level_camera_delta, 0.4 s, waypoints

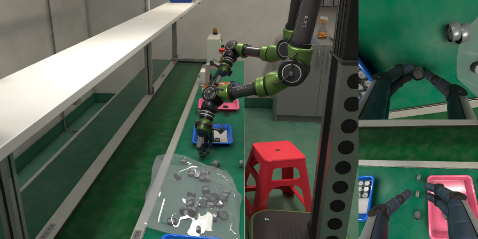R 164 597 2021, -52 85 1, 2 0 100, 26, tips 0 -22 145, 12 21 147, -12 21 147. L 92 720 1499, -3 100 5, -49 3 -87, 20, tips 0 19 145, 12 -17 146, -12 -18 146. Base. Camera 749, -1 36 93, 100 2 0

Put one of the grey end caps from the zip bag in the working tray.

R500500500500500500501t500500500i500500500m500500500 L530460560522450524485t500493498i500506498m500507498 B500500500
